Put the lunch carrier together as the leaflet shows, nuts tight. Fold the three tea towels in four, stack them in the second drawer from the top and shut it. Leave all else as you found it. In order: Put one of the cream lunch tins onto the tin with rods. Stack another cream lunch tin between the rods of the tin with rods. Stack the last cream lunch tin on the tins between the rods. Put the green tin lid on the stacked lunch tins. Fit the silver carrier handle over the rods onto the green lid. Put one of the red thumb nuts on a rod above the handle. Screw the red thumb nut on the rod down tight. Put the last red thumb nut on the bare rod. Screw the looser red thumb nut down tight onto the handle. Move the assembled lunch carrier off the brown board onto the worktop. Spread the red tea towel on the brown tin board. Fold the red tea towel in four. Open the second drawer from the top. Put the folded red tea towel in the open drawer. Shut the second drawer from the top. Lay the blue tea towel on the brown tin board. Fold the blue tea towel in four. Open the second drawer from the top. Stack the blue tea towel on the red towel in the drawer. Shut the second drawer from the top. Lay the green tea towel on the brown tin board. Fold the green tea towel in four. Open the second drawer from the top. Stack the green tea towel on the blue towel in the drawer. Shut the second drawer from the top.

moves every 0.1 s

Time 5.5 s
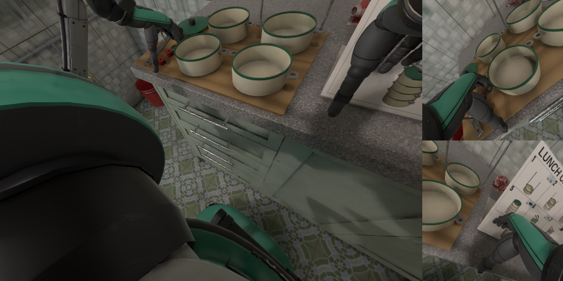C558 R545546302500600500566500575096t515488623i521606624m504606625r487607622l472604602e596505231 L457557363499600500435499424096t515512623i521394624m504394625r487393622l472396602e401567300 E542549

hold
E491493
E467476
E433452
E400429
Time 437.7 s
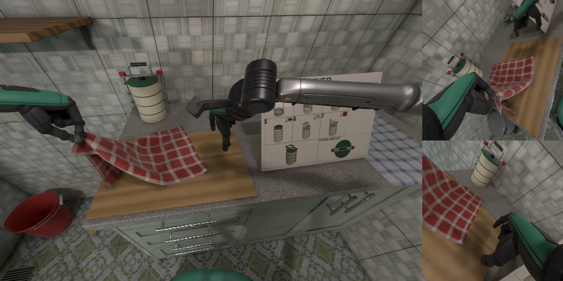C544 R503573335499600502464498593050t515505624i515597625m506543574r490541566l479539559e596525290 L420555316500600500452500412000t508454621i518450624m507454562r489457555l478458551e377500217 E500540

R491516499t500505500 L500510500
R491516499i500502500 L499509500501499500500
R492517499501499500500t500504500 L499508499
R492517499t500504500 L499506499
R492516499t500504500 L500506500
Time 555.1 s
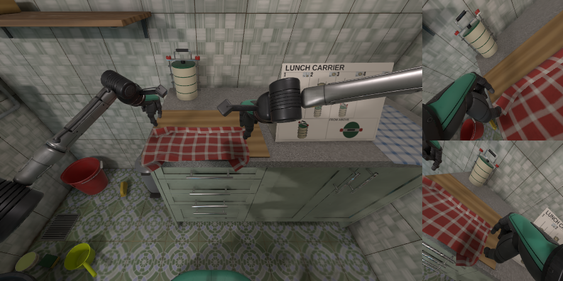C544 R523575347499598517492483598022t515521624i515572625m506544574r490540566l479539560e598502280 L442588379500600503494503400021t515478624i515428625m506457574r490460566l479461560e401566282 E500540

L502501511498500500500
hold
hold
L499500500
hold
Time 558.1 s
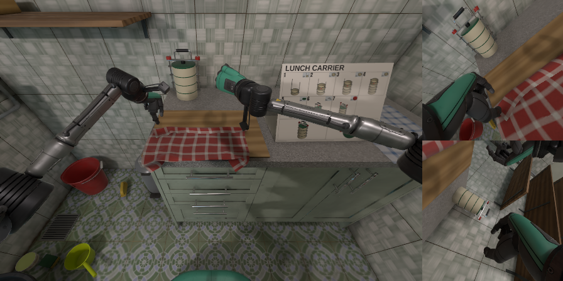C544 R515553396524507597403492525022t515521624i515572625m506544574r490540566l479539560e593544292 L442588382500600501494501400021t515478624i515428625m506457574r490460566l479461560e404566284 E500540

R523525498468528546500e494502504
R517524492470526542500e496499503
R511521488473525537500e496497503
R507518486476523532500e496496503
R503515484478520527500e497495503
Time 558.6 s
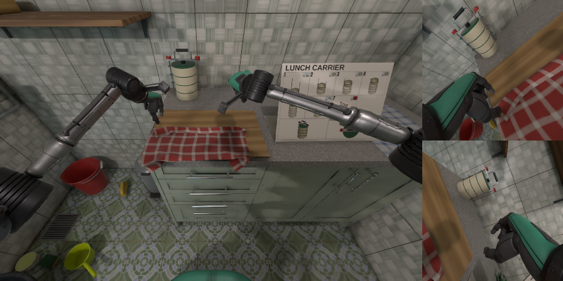C544 R525569390526581552458461582022t515521624i515572625m506544574r490540566l479539560e591543293 L442588382500600501494501400021t515478624i515428625m506457574r490460566l479461560e404566284 E500540

R501511485481518523500e497495503
R499507486483516519500e497495503
R498505487485513515500e498494502
R498504488488511512500e497496502
R498502491491509509500e498498501
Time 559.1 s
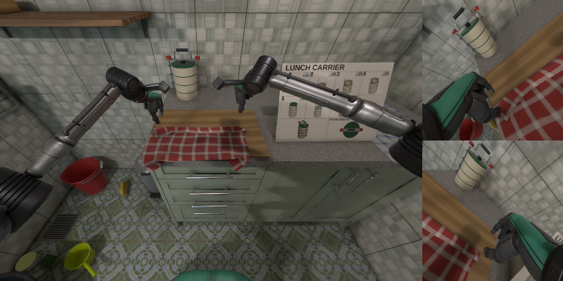C544 R524574382505598520494480598022t515521624i515572625m506544574r490540566l479539560e590541294 L442588382500600501494501400021t515478624i515428625m506457574r490460566l479461560e404566284 E500540

R498501493494506506500e499498501
R499500496496503503500
hold
hold
hold
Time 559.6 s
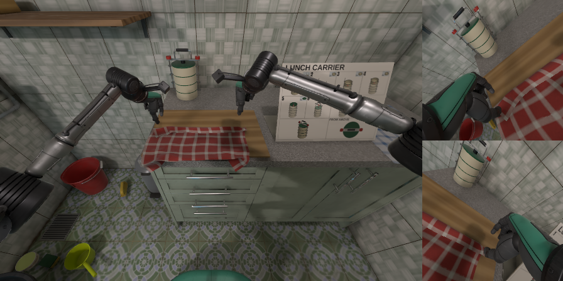C544 R523575379500599514501486599022t515521624i515572625m506544574r490540566l479539560e589540294 L442588381500600501494501400021t515478624i515428625m506457574r490460566l479461560e404566284 E500540

R500503501 L500501500
R500506502499500500500t500501500 L499503500500501500500t500499500
R501512503498500500500i500499500 L499507501500502500500t500495499i500505499m500500499r500500499l500500499
R501518505497500500500t500502500i500498500 L498509502500502500500t500498500i499502500m499500500r500501500l501500500
R501524507496500500500t501505499i501496499m500500499l500500499 L497513502500503500500t500496500i500504500m500500499r500501500
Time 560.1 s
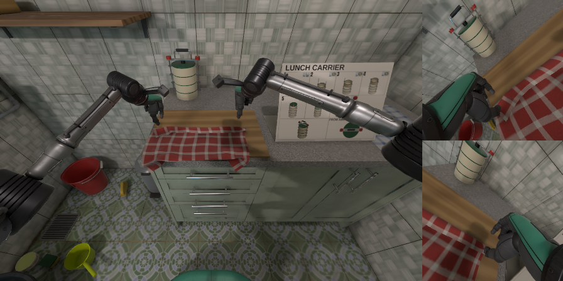C544 R524581381500600510501490599020t515522624i515571625m506544574r490540566l479539560e588542295 L441591382500600501492501400017t515476624i515430625m506457574r490460566l479461559e404566284 E500540

R501527508496500500500t500502500i500499500m499500500l500501500 L496515502500505500500t501492499i501508499m500500497r500500498l500499498
R501528508496500500500t500503500i500498500l500500499 L496515502500504500500t501500500i500502500m500500501r500499500l499500500
R502528508495500500500t500507499i500494499m500500498r500500498l500500498 L498514501500503500500t500502500i500499500l500500501
R502525506495500500500t500501500i500501500m501500500r500500501l500499500 L499511501m500500502l500500501
R502520505497500500500t500506499i500495499m500500499r500500499l501500500 L499508501r500500501
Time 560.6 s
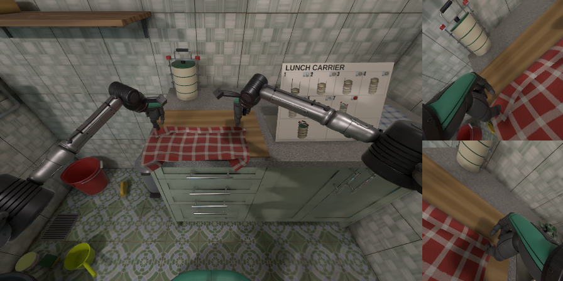C544 R524595385500600501501499600012t515528624i516568625m507544573r490540565l479539559e583547296 L440599383500600500486500401016t515475624i515431625m506457574r490459566l479461560e403568282 E500540

R500515503t500496501i500502501m500500502r500500501l500500501 L500507500
R500512501e498501501 L500507499
R501510500500500500500m500500501r500500501 L500507499
R501509500t500498500i499501500 L500506500
R500509500 L501505500
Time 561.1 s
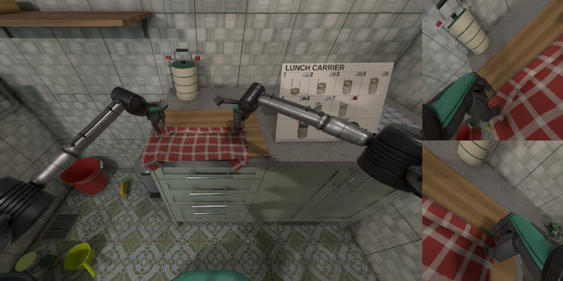C544 R525602386500600500501500600016t515525625i515569625m506543574r490540566l478539559e581549297 L440603383500600501486501401016t515475624i515431625m506457574r490460566l478461559e404569282 E500540

R499507500 L500503500
R500505500 L500502500
R500503500 L500501500
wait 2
Rt500502500i500498500 Lt500498500i500502500
Rt500504499i500497499
